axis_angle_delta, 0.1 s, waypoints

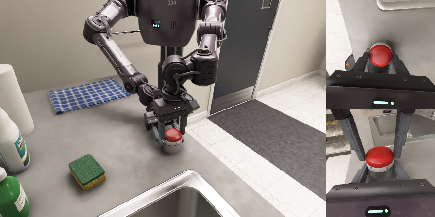R 668 141 21, 75 55 -36, 60 -80 0, 61. L 672 144 62, 0 0 -100, 60 -80 0, 61. Camera 1186 221 471, -83 -17 -52, -22 98 2

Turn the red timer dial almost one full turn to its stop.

right position: -0.1 0.0 0.0; rotation: 0.19 0.66 0.72 0.7; gripper: 5.2
left position: 0.1 0.2 -0.1; rotation: 0.01 0.00 -1.00 47.9; gripper: 5.1
